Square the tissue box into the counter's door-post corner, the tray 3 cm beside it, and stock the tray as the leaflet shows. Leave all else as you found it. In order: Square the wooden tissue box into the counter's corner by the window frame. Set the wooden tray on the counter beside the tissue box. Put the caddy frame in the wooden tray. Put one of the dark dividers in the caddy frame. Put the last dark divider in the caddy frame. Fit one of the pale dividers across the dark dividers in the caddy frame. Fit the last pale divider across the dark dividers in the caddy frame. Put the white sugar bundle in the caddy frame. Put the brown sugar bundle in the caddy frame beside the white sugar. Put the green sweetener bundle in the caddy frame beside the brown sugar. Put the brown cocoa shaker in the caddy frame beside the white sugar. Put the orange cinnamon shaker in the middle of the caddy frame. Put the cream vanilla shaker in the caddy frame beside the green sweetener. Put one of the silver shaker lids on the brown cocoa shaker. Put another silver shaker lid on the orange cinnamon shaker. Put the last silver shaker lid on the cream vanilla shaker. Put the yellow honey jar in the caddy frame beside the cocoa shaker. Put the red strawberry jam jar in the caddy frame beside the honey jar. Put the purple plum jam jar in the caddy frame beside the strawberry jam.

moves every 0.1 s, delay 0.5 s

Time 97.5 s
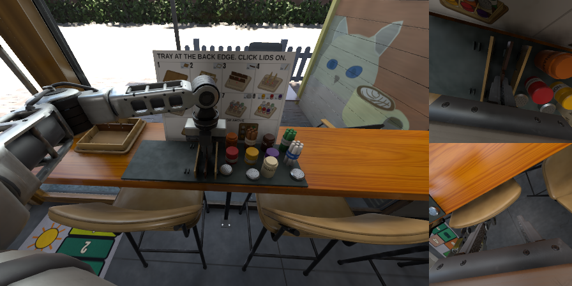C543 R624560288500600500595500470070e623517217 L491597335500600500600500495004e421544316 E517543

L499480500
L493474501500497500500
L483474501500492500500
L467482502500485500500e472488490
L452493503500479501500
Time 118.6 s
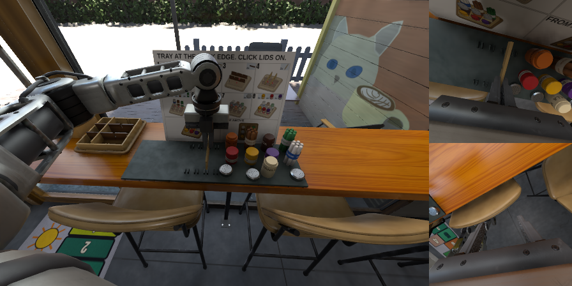C543 R624560288499600500595501470070e623517217 L489585335500600501600500495004e420539316 E517543

L444498504
L445499507
L445499511500499500500
L447499518501499500500
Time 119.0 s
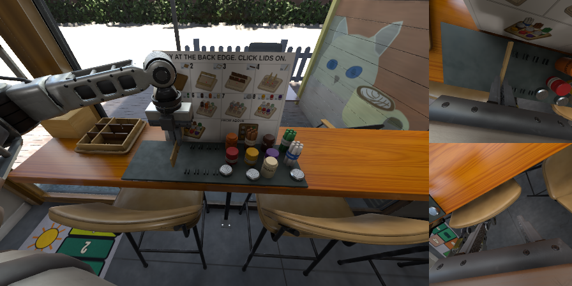C543 R624561288500600500595500470070e623517216 L468585336501600502600499495004e400538305 E517543

L451500526
L456501534
L461501540501500501500
L465500542502500501500e511500516
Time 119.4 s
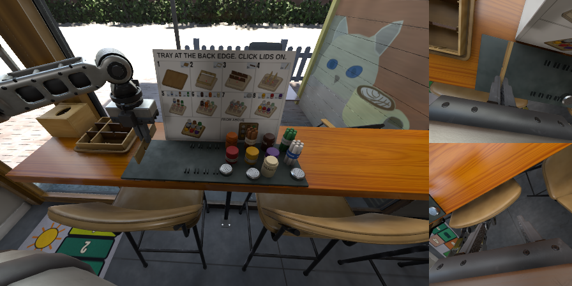C543 R624560288500600500595501470070e623517217 L441583338500600503600500495004e385535291 E517543

L470500541e514499519
L478502532e513499516
L486504521
L493504511
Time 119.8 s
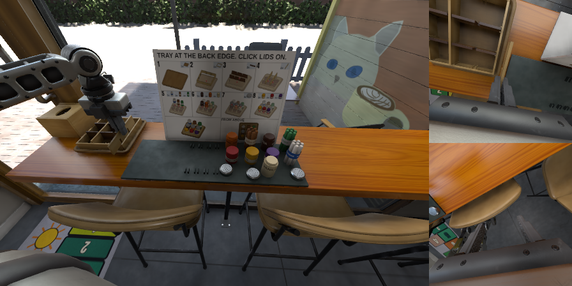C543 R624560288500600500595500470070e623517217 L419583349501600503600499496004e382535286 E517543

L499504504
L501503501
hold
L500500500
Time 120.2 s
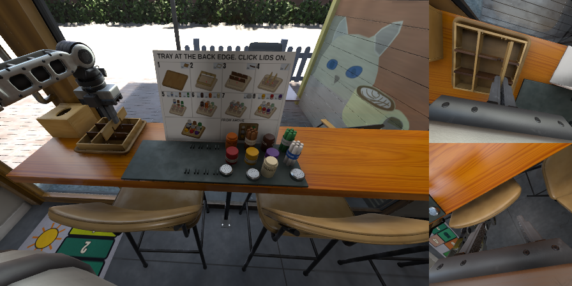C543 R624560288500600500595500470070e623517216 L406584365501600504600500496004e387535293 E517543

hold
hold
hold
hold
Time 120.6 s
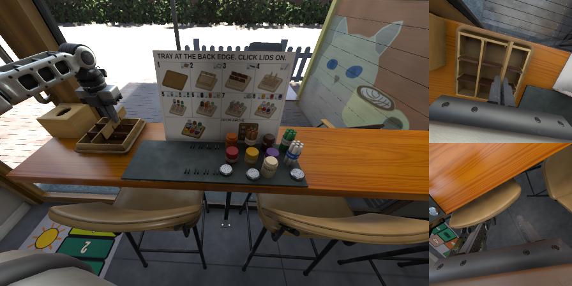C543 R624560288500600500595500470070e623517217 L404586368500600505600500496004e388536295 E517543

L500502496
L500504493
L500506494
L500507498
L500507500
L500506500
L500503499
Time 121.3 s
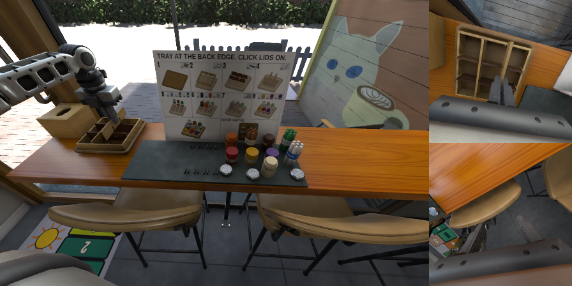C543 R624560288500600500595500470070e623517216 L404586367500600505600500496004e388536294 E517543

L500502497
L500505498
L500508499
L500510501499500500500
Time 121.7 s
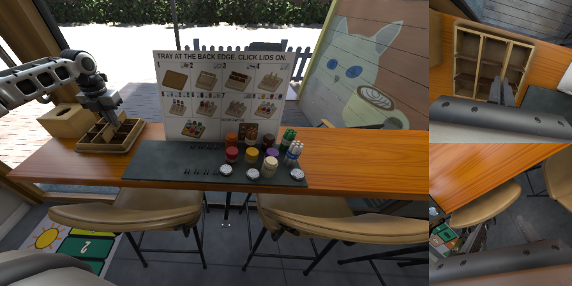C543 R624560288500600500595500470070e623517216 L404589366500600505600500496004e387537293 E517543

L500510501497500500500
L500511501497500500500
L500511501497500500500
L500508501
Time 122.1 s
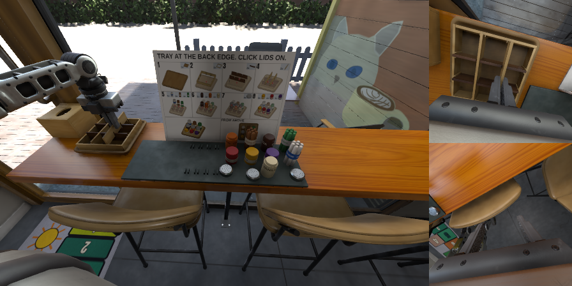C543 R624560288500600500595500470070e623517217 L404591365500600505600500496004e387537293 E517543

hold
hold
L500500500500500500514
hold
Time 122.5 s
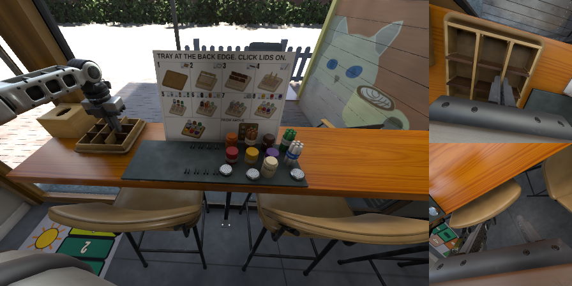C543 R624560288500600500595500470070e623517216 L404596365500600501600500496004e388538294 E517543

hold
hold
L500498500
L500490500
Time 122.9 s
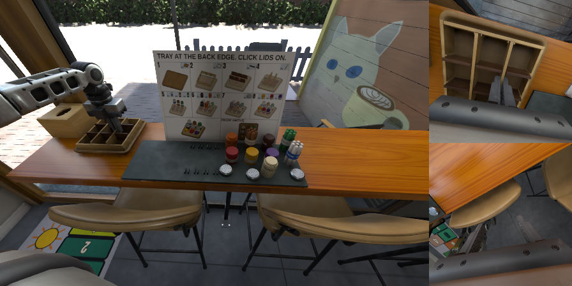C543 R624560288500600500595500470070e623517217 L404597366500600500600500496004e389539295 E517543

L502480499
L510472494
L520470487501501500500
L534474478502501500500
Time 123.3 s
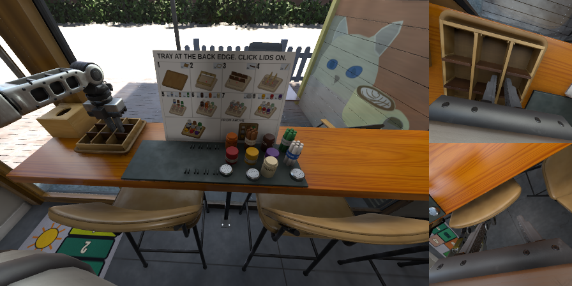C543 R624560288500600500595500470070e623517217 L404597366500600500600500496018e389539295 E517543

L545480471502502500534
L550484469502502500500
L553486471503502499500e500495501
L556488475502502499500e507496509
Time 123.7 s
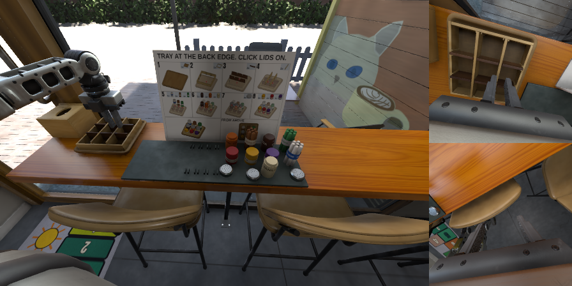C543 R624560288500600500595500470070e623517216 L407588364500600501600500496018e388537294 E517543

L558491479502502499500e515498518
L561495485502502499500e521499524
L562497489503502499500e528500528
L562499492503502499500
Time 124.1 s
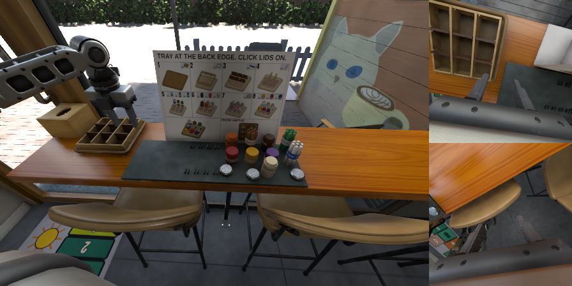C543 R624560288500600500595500470070e623517217 L426579352500600505600501493052e385535291 E517543

L562500493502502499500
L562501494502502499500
L562501494503502499500
L562501494503502499500
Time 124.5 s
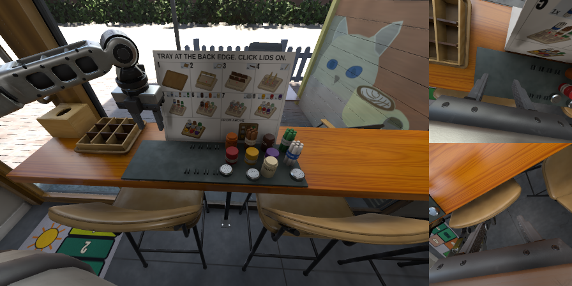C543 R624560288500600500595500470070e623517217 L452576344501600509600500490052e391534298 E517543

L562500494503502499500e553496519
L562500494503502499500
L561500494503502499500
L561500494503502499500
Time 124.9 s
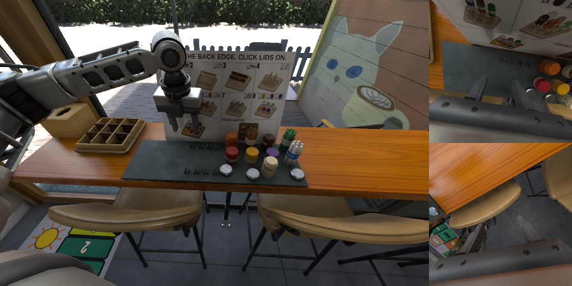C543 R624560288500600500595500470070e623517217 L475575341501599512599500488052e408535311 E517543

L562501495503502499500
L562501495503503499500
L562500494503503499500e558494491
L561500495503502499500e557493485
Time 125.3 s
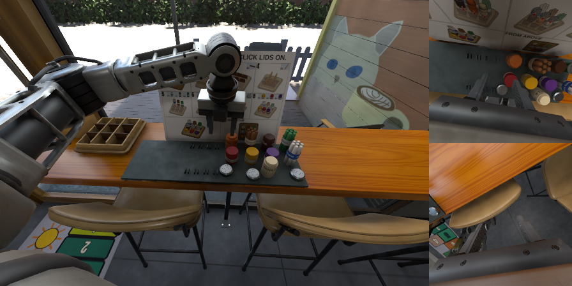C543 R624560288500600500595500470070e623517217 L505576338503599517599500485052e430534319 E517543

L558500495503502499500e555494481
Re500502500 L547500496503502499500e545496480
L535500497e534497482
L522500499502501499500e521498488
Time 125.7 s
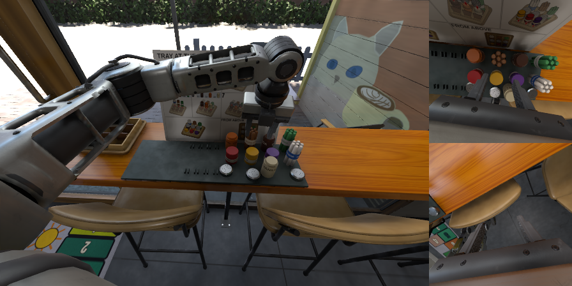C543 R624560288500600500595500470070e623517216 L532576336504598521598500481052e456534320 E517543

L513499500
hold
hold
L500500501
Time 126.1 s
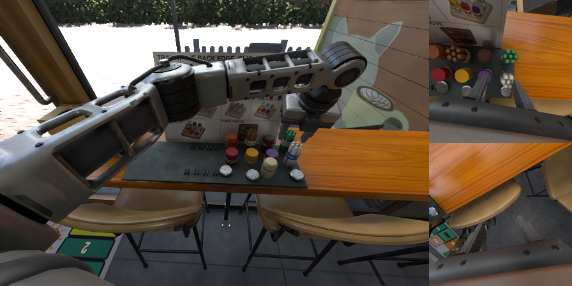C543 R624561288500600500595500470070e623517216 L553577334505597524598500479052e479532312 E517543

hold
hold
hold
L498509498
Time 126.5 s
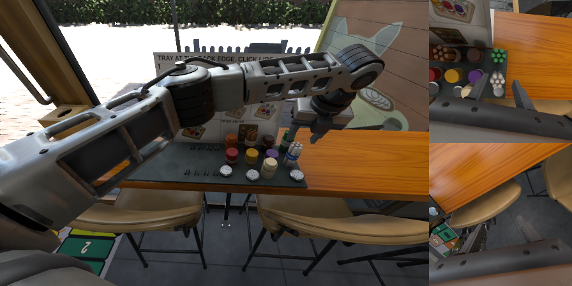C543 R624562288500600500595500470070e624517216 L560577333505597525598500478052e486531308 E517543

L495518496
L496521497
L498518500
L500513500
L500507500
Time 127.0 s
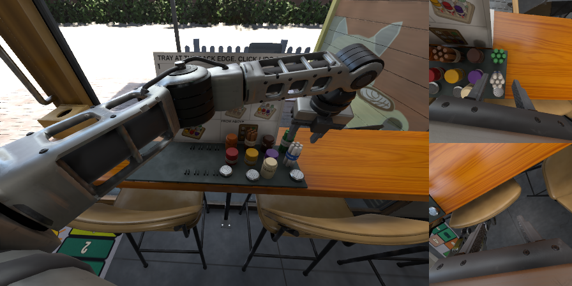C543 R624562288500600500595500470070e624517216 L560577333506597525598500478052e486531308 E517543

L500503500
hold
hold
L500500500500500500460
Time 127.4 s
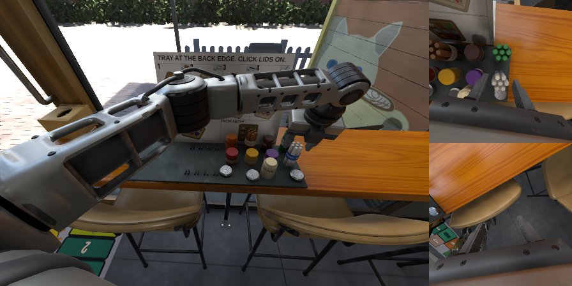C543 R624562288500600500595500470070e624517216 L558584332506597525598500478052e484536309 E517543

L500500500500500500460
L500500500500500500460
hold
hold
hold
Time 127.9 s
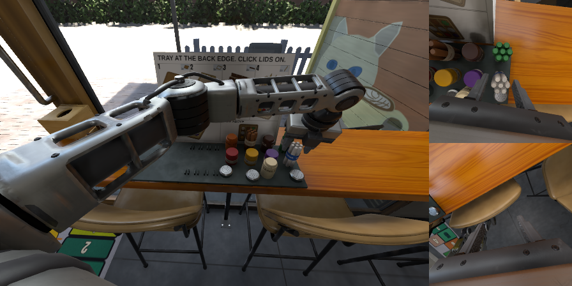C543 R624562288500600500595500470070e624517216 L558587332506597525598500479052e484537309 E517543

L500500500500500500490
L500500500500500500490
L500500500500500500490
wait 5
L500498500
L500489500
L500479500
L500467500
L499458500
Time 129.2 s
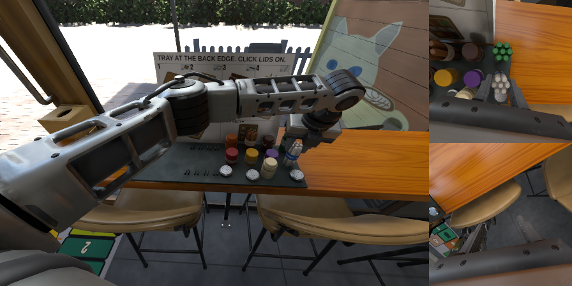C543 R624562288500600500595500470070e624517216 L558587332506597525598500479036e484537309 E517543

L491456501500499500500e494475502
L479462502500497500500e484477508
L461476505500494500500
L446491507499492500500
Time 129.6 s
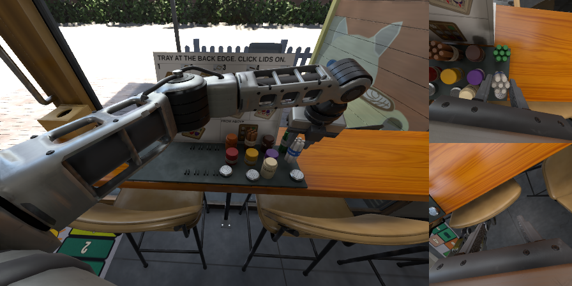C543 R624562288500600500595500470070e624517216 L558583332506597525598500478036e484535309 E517543

L438500508499491501500
L437501507500490501500e443499515
L437501507500490501500e442494510
L437501507499490501500e443496505
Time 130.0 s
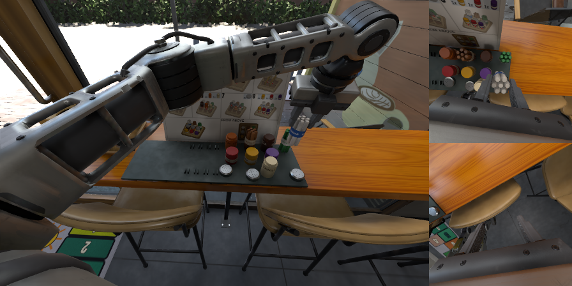C543 R624561288499600500595501470070e623517217 L552563333505596526598500481036e480525311 E517543

L437502507499490500500e443502500
L437501507499491500500e442495494
L437500507499491501500e442493489
L438500507500490501500e446499486
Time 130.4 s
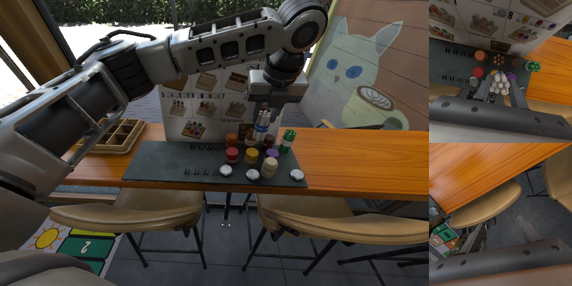C543 R624561288499600500595501470070e623517216 L526562336502596527600500495036e458526319 E517543

L438501507500490500500e448503482
L438501507499491500500
L438500507499491501500
L439500507500490501500
